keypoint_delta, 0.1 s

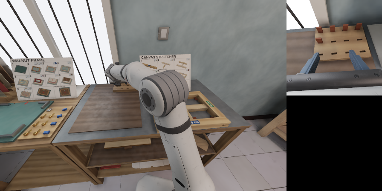R -176 367 650, -6 71 70, 100 -1 9, 75. Base. Camera 461, 0 60 80, 100 0 0

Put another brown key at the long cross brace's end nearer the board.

R460511510499477520499476520
